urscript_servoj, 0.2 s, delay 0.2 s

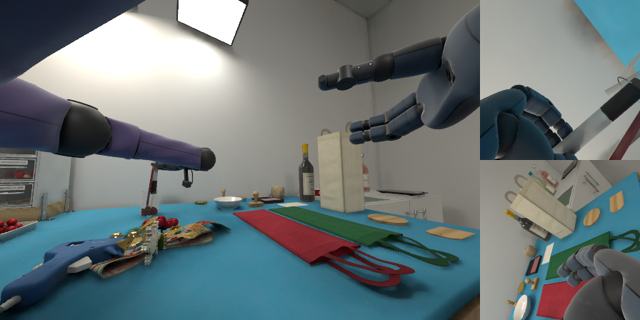R joints 105 33 -75 143 -151 86 6, 503 -19 223, 47 88 -7, 79 -45 -40, 83, tips 17 -11 104, 26 92 107, 7 92 107. L joints 111 31 -104 51 11 -101 6, 694 527 175, -48 88 3, -88 -48 1, 13, tips 16 -25 105, 26 -53 106, 7 -53 106. Torso joints 158. Camera 271 33 144, 92 37 8, 38 -93 0
servoj([1.8393, 0.5844, -1.3103, 2.4917, -2.6311, 1.5093, 0.1085]) # right
rq_move(0) # right
set_thumb([0.017, -0.011, 0.104]) # right
set_index([0.026, 0.092, 0.107]) # right
set_middle([0.007, 0.092, 0.107]) # right
servoj([1.9299, 0.5374, -1.8228, 0.8855, 0.1930, -1.7574, 0.0975]) # left
rq_move(216) # left
set_thumb([0.016, -0.025, 0.105]) # left
set_index([0.026, -0.053, 0.106]) # left
set_middle([0.007, -0.053, 0.106]) # left
set_torso([0.158])

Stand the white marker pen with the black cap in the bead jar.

servoj([1.8391, 0.5845, -1.3106, 2.4921, -2.6321, 1.5091, 0.1087]) # right
servoj([1.9009, 0.5315, -1.8223, 0.8763, 0.1872, -1.7552, 0.1103]) # left
rq_move(255) # left
set_thumb([0.019, -0.041, 0.100]) # left
set_index([0.026, -0.042, 0.101]) # left
set_middle([0.007, -0.047, 0.104]) # left
